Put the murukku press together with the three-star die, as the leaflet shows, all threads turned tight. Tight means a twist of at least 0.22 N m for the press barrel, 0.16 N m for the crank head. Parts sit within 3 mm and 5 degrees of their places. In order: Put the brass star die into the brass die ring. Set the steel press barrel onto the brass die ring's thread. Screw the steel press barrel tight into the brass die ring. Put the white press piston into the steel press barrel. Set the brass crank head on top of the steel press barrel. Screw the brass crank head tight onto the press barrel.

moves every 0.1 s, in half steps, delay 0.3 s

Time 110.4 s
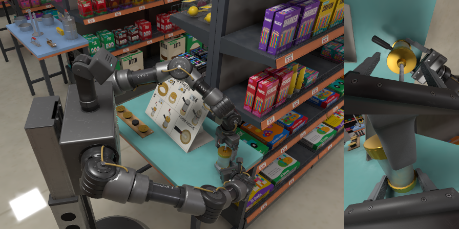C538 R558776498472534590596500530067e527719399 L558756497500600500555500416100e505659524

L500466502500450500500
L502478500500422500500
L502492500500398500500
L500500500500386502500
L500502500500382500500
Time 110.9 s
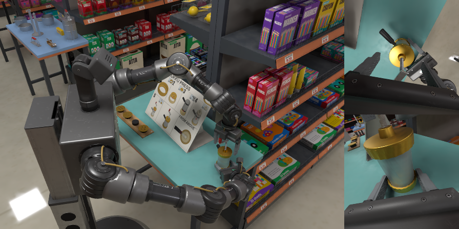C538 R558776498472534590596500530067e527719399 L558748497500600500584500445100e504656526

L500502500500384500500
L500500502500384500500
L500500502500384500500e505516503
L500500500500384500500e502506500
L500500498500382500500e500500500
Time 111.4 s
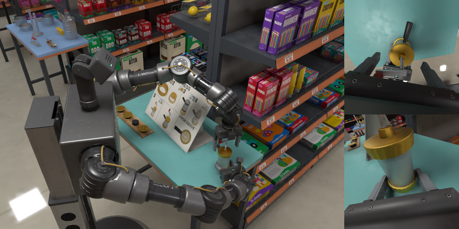C538 R558776498472534590596500530067e527719399 L558748497500600500593500536100e506661528

L500500500500384500500e500498500
L500500500500384500500e500496498
L500500500500384500500e500500500
L500500500500382502500e500502498
L500500500500384502500e500500498
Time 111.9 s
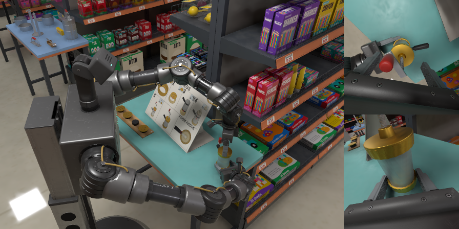C538 R558776498472534590596500530067e527719399 L558748497500600500512500599100e507663528

L500500500500384500500e500498500
L500500500500384500500e500498500
L500500502500384500500e500500500
L500500500500382500500e501500498
L500500500500382500500e502504500
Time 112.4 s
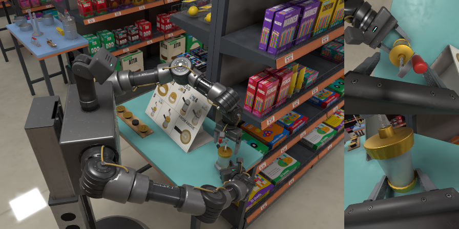C538 R558776498472534590596500530067e527719399 L558748497500600500413500549100e507663528

L500500500500384500500e501502498
L500500500500384500500e500498498
L500500500500384500500e500496498
L500500500500382500500e500500500
L500500500500382500500e500500500
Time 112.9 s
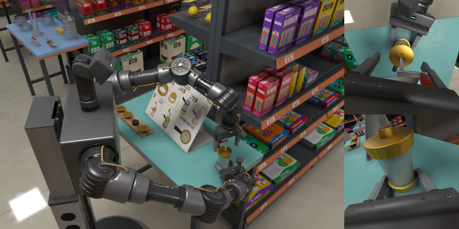C538 R558776498472534590596500530067e527719399 L558748497500600500415500447100e507663528

L500500500500382500500e500502500
L500502500500386500500
L500518500498404500500
L500534502498424500500e508534506
L500538500500448500500e506528499
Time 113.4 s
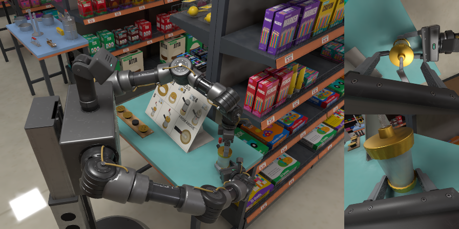C538 R558776498472534590596500530067e527719399 L558748497500600500505500400100e507664528

L500534500500466500500
L500520500500484500500
hold
L500500500500500500500
hold
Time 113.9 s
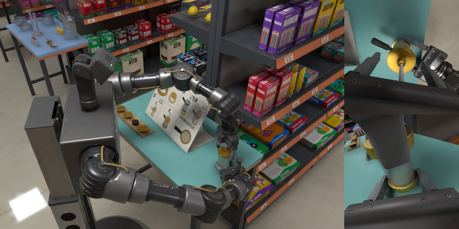C538 R558776498472534590596500530067e527719399 L558756497500600500548500413100e508672529

L500500500500500500460
L500500500500500500460
L500500500500500500460
L500500500500500500464
hold
hold
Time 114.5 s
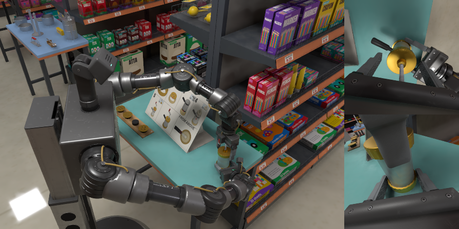C538 R558776498472534590596500530067e527719399 L558756497500600500549500413078e508672529

L500500500500508500500
L500500500500550500500
L500500500500594500500
L500500500500616500500
L500500500500620500500e494470493
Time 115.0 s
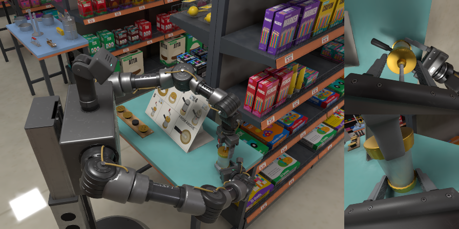C538 R558776498472534590596500530067e527719399 L558756497500600500543500410068e508672529

L500500500500620500500
L500500500500622500500
L500500500500622500500e497488497
L500500500500620500500e500496498
L500500500500620500500e500498498
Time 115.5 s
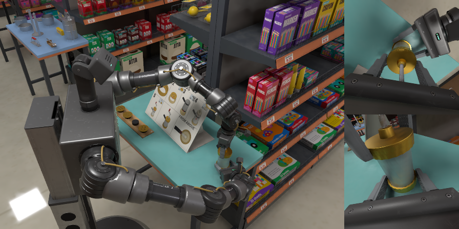C538 R558776498472534590596500530067e527719399 L558756497500600500442500418068e507666527

L500500500500620500500e500498498
L500500500500622500500e500500500
L500500500500620500500e500498500
L500500500500618500500e500502502
L500500500500620500500e500504502
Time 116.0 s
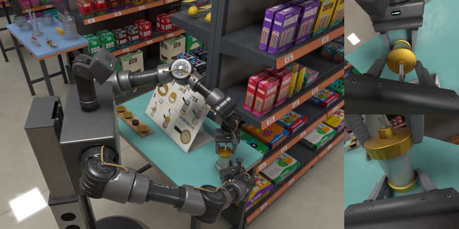C538 R558776498472534590596500530067e527719399 L558756497500600500404500527068e507664527

L500500500500622500500e500502500
L500500500500620500500e500500500
L500500500500622500500e500498500
L500500500500620500500e500498500
L500500500500622500500e500498498
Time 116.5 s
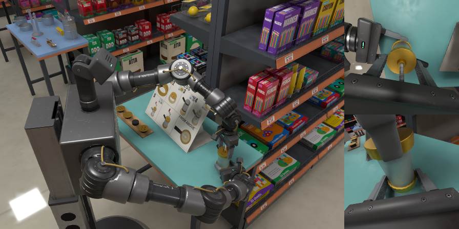C538 R558776498472534590596500530067e527719399 L558756497500600500481500598068e507664527

L500500500500620500500e500500500
L500500500500622500500e500502502
L500500500500622500500e500500500
L500500500500620500500e500498498
L500500500500622500500e500500500
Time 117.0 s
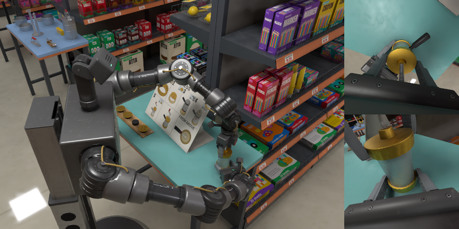C538 R558776498472534590596500530067e527719399 L558756497500600500572500569068e507664527

L500500500500620500500
L500500500500620500500
L500500500500622500500
L500500500500614500500
L500500500500572500500
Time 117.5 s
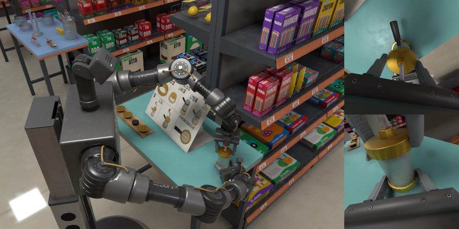C538 R558776498472534590596500530067e527719399 L558756497500600500590500457068e506661526

L500500500500528500510
hold
hold
hold
L500500500500492500500
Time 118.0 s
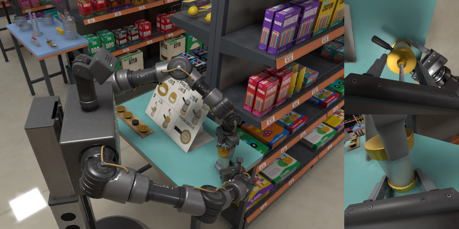C538 R558776498472534590596500529067e527719399 L558756497500600500555500416068e505658523

L500500500500454500500
L500500500500418500500
L500500502500436500500
L500500502500474500477
hold
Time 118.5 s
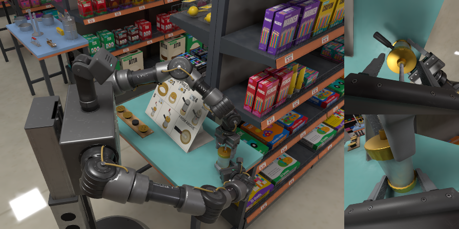C538 R558776498472534590596500529067e527719399 L558756497500600500577500437078e506660525

hold
hold
L500500500500504500500
L500500500500520500500
L500500500500536500500
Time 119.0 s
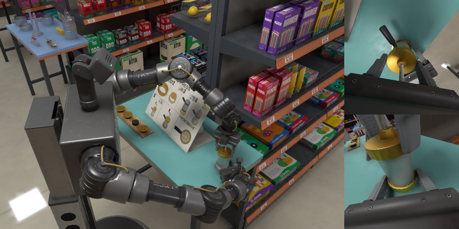C538 R558776498472534590596500530067e527719399 L558756497500600500584500446068e506660525

L500500500500546500500
L500500500500544500500
L500500500500528500500
hold
L500500500500506500500
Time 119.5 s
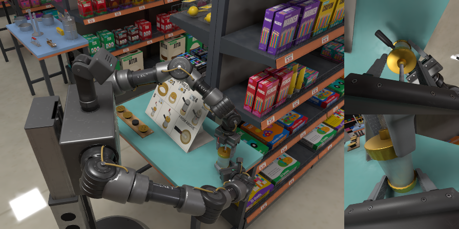C538 R558776498473534590596500529067e527719399 L558756497500600500566500425068e505659524

hold
hold
R500500500
R500498500498498500523 L500500500500502500520
hold
hold
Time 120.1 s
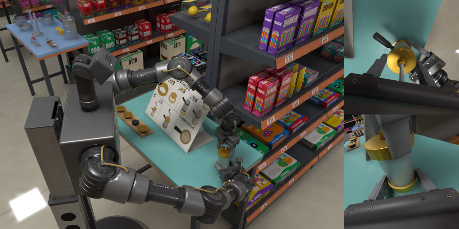C538 R558776498473534590596500529067e527719399 L558756497500600500562500422068e505658524

L500500500
R500498500
hold
R501498498 L500498502
R505494485 L500480502
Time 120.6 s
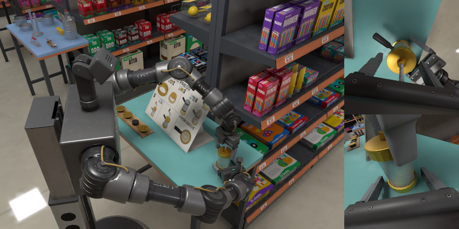C538 R558775498472535590596500529090e527719399 L558756497500600500562500421088e505658524

R509488467 L500456500
R514480447 L500428498
R517474432 L498406499
R521470425 L498396500
R520470428 L498400500
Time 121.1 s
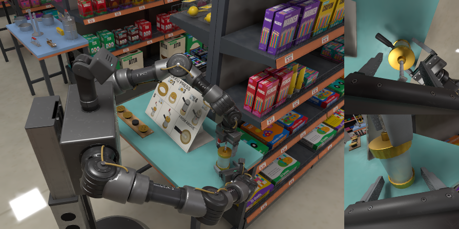C538 R560773492472535590596500529090e528717394 L558748497500600500562500421088e503653524

R517478441 L500418500
R512484456 L500442500
R507492478 L500472500
hold
L500500502
